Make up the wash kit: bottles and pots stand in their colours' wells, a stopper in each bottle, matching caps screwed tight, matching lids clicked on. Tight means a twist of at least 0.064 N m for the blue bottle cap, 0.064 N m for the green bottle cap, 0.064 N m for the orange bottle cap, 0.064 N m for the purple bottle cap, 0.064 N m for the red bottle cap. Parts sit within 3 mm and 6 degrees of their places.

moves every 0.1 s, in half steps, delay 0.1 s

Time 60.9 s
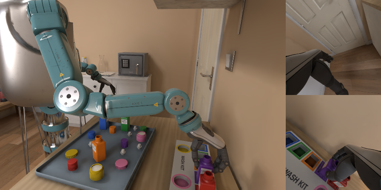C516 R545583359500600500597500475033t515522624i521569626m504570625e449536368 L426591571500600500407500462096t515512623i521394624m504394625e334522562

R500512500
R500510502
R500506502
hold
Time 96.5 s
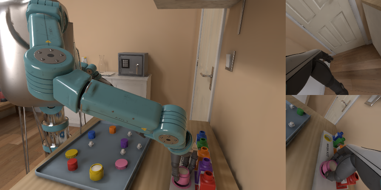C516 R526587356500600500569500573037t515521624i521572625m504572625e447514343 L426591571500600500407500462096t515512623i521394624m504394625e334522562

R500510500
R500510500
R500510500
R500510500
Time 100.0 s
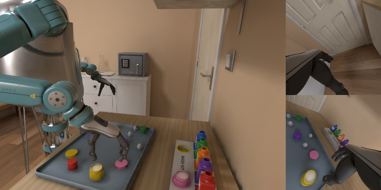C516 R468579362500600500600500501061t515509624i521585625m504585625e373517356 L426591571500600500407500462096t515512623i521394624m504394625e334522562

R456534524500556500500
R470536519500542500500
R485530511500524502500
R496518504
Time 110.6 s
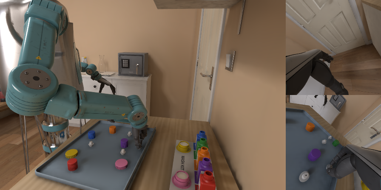C516 R494595406500600500531500595003t515533624i516558626m506543575e434523345 L426591571500600500407500462096t515512623i521394624m504394625e334522562

R500494500t500502499i500496498
R500474500t500506498i501493497m500500498
R503452494500494500500t501511497i502490496m500500497
R514434481500476500500t501512496m500500497
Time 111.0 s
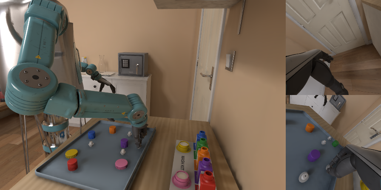C516 R494591406500600500531500595002t515533624i516556626m506544574e434520343 L426591571500600500407500462096t515512623i521394624m504394625e334522562

R530430461500458500500i501489496m500500497
R552438435500454500500i501489496m500500497
R567452414500464500500t501510497m500500497
R573462405500486500500m500500497
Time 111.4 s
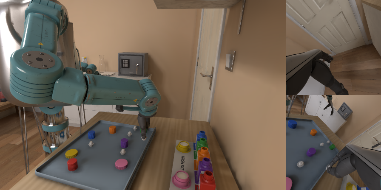C516 R502578395500600500504500600000t515534624i516556626m506544570e444513342 L426591571500600500407500462096t515512623i521394624m504394625e334522562

R572470402500510500500
R569476408500536500500m500500497
R562478416500554500500
R553482429498562500500m500500497
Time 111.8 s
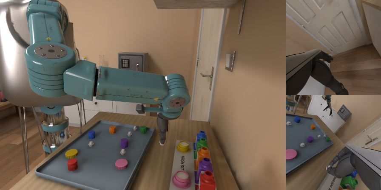C516 R517572376500600501517499599001t515534624i516556626m506544567e448510342 L426591571500600500407500462096t515512623i521394624m504394625e334522562

R544486442498564500500
R539488449498564500500
R535488453498564500500m500501498
R532488459500564500500
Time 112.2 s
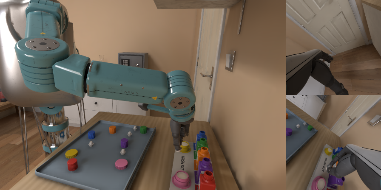C516 R527568363500600500560500580001t515534624i516556626m506544564e445506339 L426591571500600500407500462096t515512623i521394624m504394625e334522562

R530490461500564500500
R530490463500564500500
R530490465500564498500
R530490465500564498500
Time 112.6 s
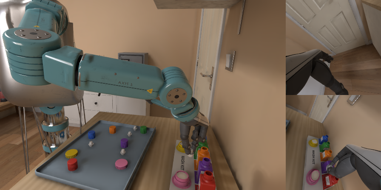C516 R533566355500600500590500544001t515534624i516556626m507545563e444502336 L426591571500600500407500462096t515512623i521394624m504394625e334522562

R528492464500564500500
R528498464500564500500
R525506466500562500500
R518518476500552500500
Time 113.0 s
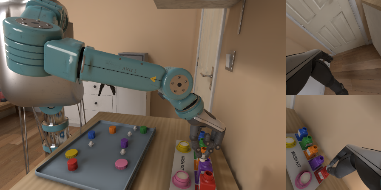C516 R539565347500600500600500500001t515534624i516556626m507545563e446501337 L426591571500600500407500462096t515512623i521394624m504394625e334522562

R509526487500538500500
R505522494500520500500
R502512498
R500504500
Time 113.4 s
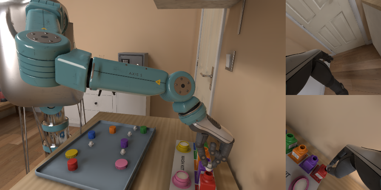C516 R541569345500600501597500477001t515534624i516556626m507545563e447506339 L426591571500600500407500462096t515512623i521394624m504394625e334522562

hold
hold
hold
R500504500
R500506502498500500500
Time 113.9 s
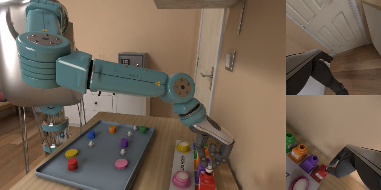C516 R541570345500600501597500477001t515534624i516556626m507545563e447506339 L426591571500600500407500462096t515512623i521394624m504394625e334522562

R500510502
R500510500
R500512498
R500512500
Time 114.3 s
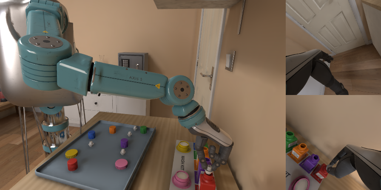C516 R541572345500600500597500477001t515534624i516556626m507545563e447507340 L426591571500600500407500462096t515512623i521394624m504394625e334522562

R498512500
R498516500t503510497
R498520500
R498522500
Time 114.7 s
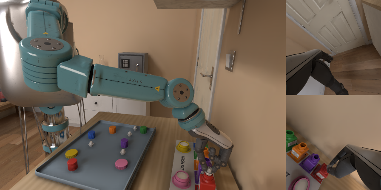C516 R542573345501600500597499477001t515534624i516556626m507545563e447508341 L426591571500600500407500462096t515512623i521394624m504394625e334522562

R498524500
R496526500
R496528500
R496532500
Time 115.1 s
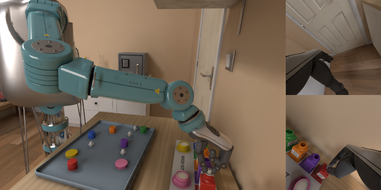C516 R542574345501600499597499477002t516534624i516555625m507545563e448509341 L426591571500600500407500462096t515512623i521394624m504394625e334522562

R496532502t501511497
R494532501
hold
hold
R494526501t500508498i501494498
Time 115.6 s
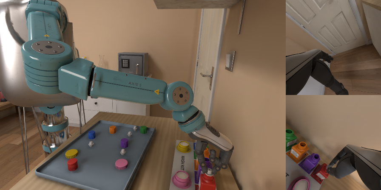C516 R542574345502600499597498477002t515533624i516554625m507545563e448509342 L426591571500600500407500462096t515512623i521394624m504394625e334522562

R494522501t500502500i500498500
R496516502t500499500i500501500
R494510501t500498500i500502500
R494504501t500498500i499503500
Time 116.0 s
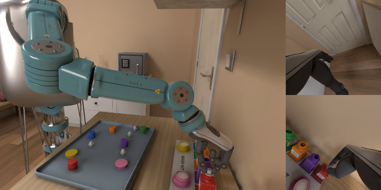C516 R542574345501600499597499477004t515531624i516555625m507545563e448509341 L426591571500600500407500462096t515512623i521394624m504394625e334522562

R496496502t500497500i499503500
R496476502500506500500t500493500i499510500m500500502
R493458505500516500500t500493500i499514500m500497504
R472456523502534502500t500497500i499510500m500500505
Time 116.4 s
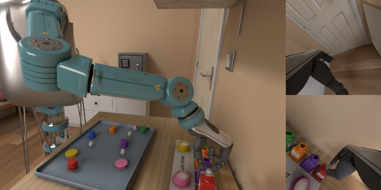C516 R541570345500600500596500472014t515525624i515564625m507544565e446506339 L426591571500600500407500462096t515512623i521394624m504394625e334522562

R448464543502550502500i500504500m500500504
R430484558500560500500m500502505
R421504565498564500500m500500506
R413516572500560500500
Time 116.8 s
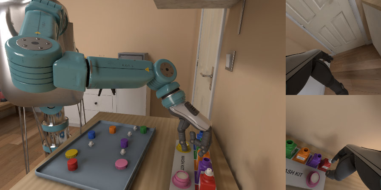C516 R527566356500600500577500436017t515525624i515569625m507544571e442510339 L426591571500600500407500462096t515512623i521394624m504394625e334522562

R408520576500554500500
R404524579500544502500e487554531
R404524581500532502500m500500501
R404524581
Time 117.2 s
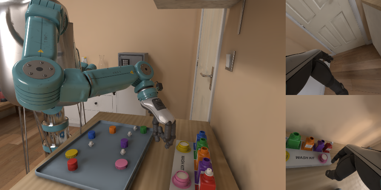C516 R507570372501600500552499415016t515525624i515569625m507544574e438522345 L426591571500600500407500462096t515512623i521394624m504394625e334522562

R404526579500500502500
R406530579500486502500
R410532576500476502500e467516507
R422542563502470502500e470506499
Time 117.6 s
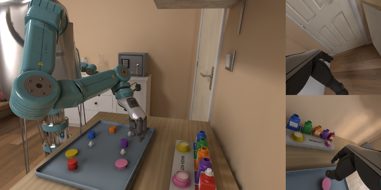C516 R487575388501600499559499419016t515525624i515569625m507544574e431528349 L426591571500600500407500462096t515512623i521394624m504394625e334522562

R439550548502470502500e472504497
R465552529502476502500
R485544513500484500500
R496530504500492500500
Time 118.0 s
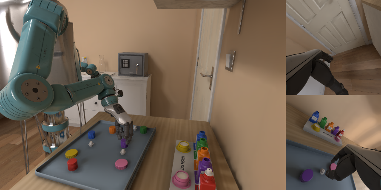C516 R479585395500600500572499431016t515525624i515569625m507544574e426529349 L426591571500600500407500462096t515512623i521394624m504394625e334522562

R500516502
hold
R500502500
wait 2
R502518500t500503500i500498500
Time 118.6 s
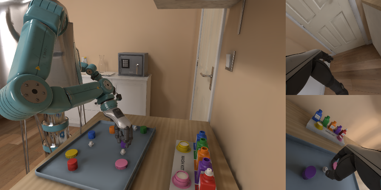C516 R479588395500600500573500431016t515525624i515569625m507544574e426529349 L426591571500600500407500462096t515512623i521394624m504394625e334522562

R502534498t500505500i500496500
R500536500i500496500
R500528500t500504500i500496500
R500516500t500504500i500496500
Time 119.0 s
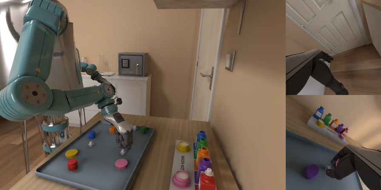C516 R479594395500600500573500431010t515529624i515565625m507544574e424531350 L426591571500600500407500462096t515512623i521394624m504394625e334522562

Rt500504500i500496500
R500500500t500504500i500496500
Rt500504500i500495500
Rt500504500i501495500
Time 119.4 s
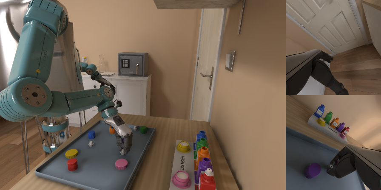C516 R479595395500600500573500431003t515534624i515561625m507544574e424531351 L426591571500600500407500462096t515512623i521394624m504394625e334522562

R500496500t500504500i501495500
R502478498t500503499i500497499
R511458495t501507497i501493497m500500497e515482485
R534444481t501511496i501490496e530470477
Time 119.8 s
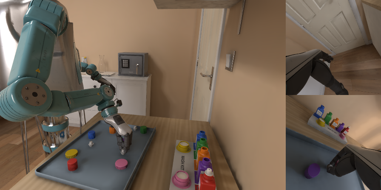C516 R479592395500600500573500431001t515535625i516558626m507544574e426530349 L426591571500600500407500462096t515512623i521394624m504394625e334522562

R560440466m500500497
R585446452m500500497
R602454443m500500497
R608460438m500500497
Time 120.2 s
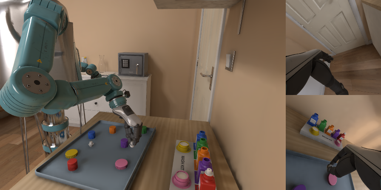C516 R493580387500600500573500431000t515536624i516558625m507544570e434522344 L426591571500600500407500462096t515512623i521394624m504394625e334522562

R608462438
R608464438m500500497e547468494
R611464436
R611464436
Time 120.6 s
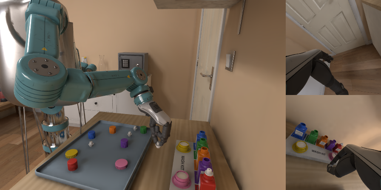C516 R517572374500600500573500431000t515536624i516558625m507544567e444515344 L426591571500600500407500462096t515512623i521394624m504394625e334522562

R608466440m500500497
R598472445
R585484452
R557506467
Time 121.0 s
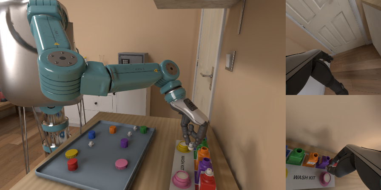C516 R539566362500600500573501431000t515536624i516558625m507544564e455514349 L426591571500600500407500462096t515512623i521394624m504394625e334522562

R530524483
R511524493
R504516498
hold
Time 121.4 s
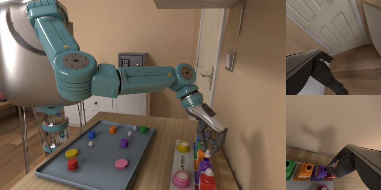C516 R545569358500600500573500431000t515536624i516558625m507544564e457516352 L426591571500600500407500462096t515512623i521394624m504394625e334522562

R500504502
hold
hold
hold
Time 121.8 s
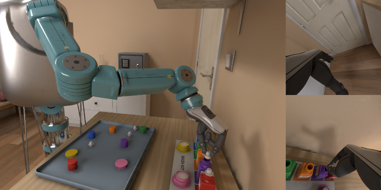C516 R545570358500600500573500431000t515536624i516558625m507544564e457516352 L426591571500600500407500462096t515512623i521394624m504394625e334522562

R498502500
R498504502
R498506502
R498510500
R500512500
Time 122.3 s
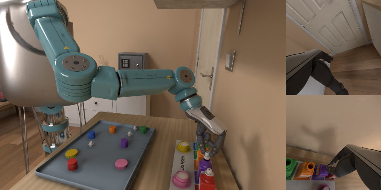C516 R545571359500600500573500431000t515536624i516558625m507544564e457517352 L426591571500600500407500462096t515512623i521394624m504394625e334522562

R500512500
R500512500
R500514500
R500518500
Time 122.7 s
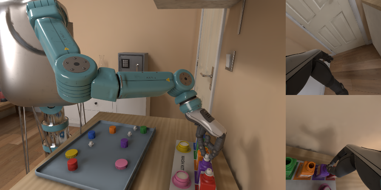C516 R545573359501600500573499431000t515536624i516558625m507544564e457518353 L426591571500600500407500462096t515512623i521394624m504394625e334522562

R498520502
R498522502
R498524500
R498526500
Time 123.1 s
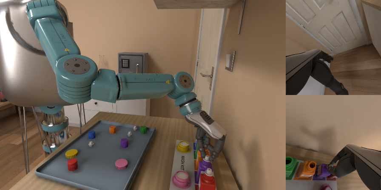C516 R545574359501600500573499431000t515536624i516557625m507544564e457518353 L426591571500600500407500462096t515512623i521394624m504394625e334522562

R498530500
R496532502
R496532502
R504504498500500500500
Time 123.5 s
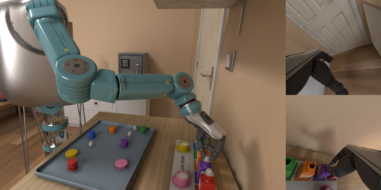C516 R545574358502600499573498431000t515535624i516557625m507544564e457519354 L426591571500600500407500462096t515512623i521394624m504394625e334522562

hold
hold
hold
hold
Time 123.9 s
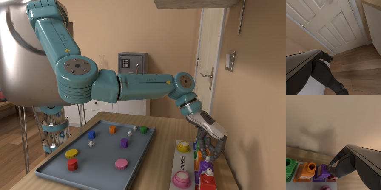C516 R546574358502600499572498431000t515536624i516557625m507544564e457519353 L426591571500600500407500462096t515512623i521394624m504394625e334522562

hold
Rt501508497m500501499
R500504498t500504499i500497499
R500502498t500499500i500501500m500499500
R500500500t500499500m500499501
R500500500t500498500i500502500
R500494500t500498500i500502500
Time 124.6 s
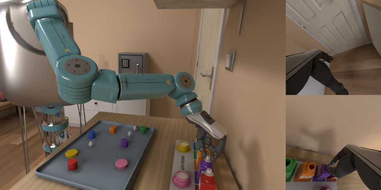C516 R546574358502600499573498431003t515534624i516559625m507544564e457518353 L426591571500600500407500462096t515512623i521394624m504394625e334522562

R498476502t500495500i499505500
R491458507500496500500t500492500i499508500m500501503
R473456530500492500500m500499504
R452466556500490502500m499500503
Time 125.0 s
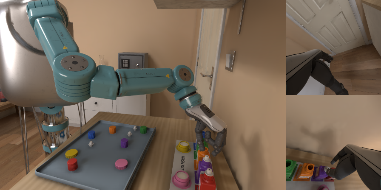C516 R543567361502600499574498433014t514527624i515566625m507544566e455516350 L426591571500600500407500462096t515512623i521394624m504394625e334522562

R436486576500486502500m499498505
R425506587500484500500i500501500
R421518593500482500500m500499504e473512491
R421520595502482502500e478516500
